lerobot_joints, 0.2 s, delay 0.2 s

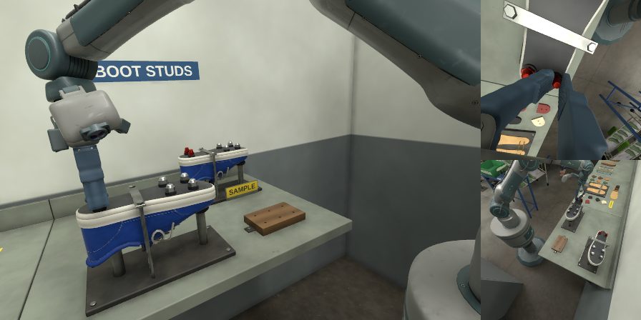R joints -31 43 67 5 76 -53, 573 353 189, -14 1 -99, -98 12 14, 13. Torso joints 135. Camera 88 420 353, 74 -63 -25, -66 -75 -7
{"j1.pos": -31.3, "j2.pos": 43.1, "j3.pos": 67.1, "j4.pos": 4.7, "j5.pos": 76.3, "j6.pos": -53.2, "grip.pos": 15, "t1.pos": 134.6}

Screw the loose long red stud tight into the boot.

{"j1.pos": -30.2, "j2.pos": 39.9, "j3.pos": 73.0, "j4.pos": 8.4, "j5.pos": 67.9, "j6.pos": -5.3, "grip.pos": 8, "t1.pos": 134.5}
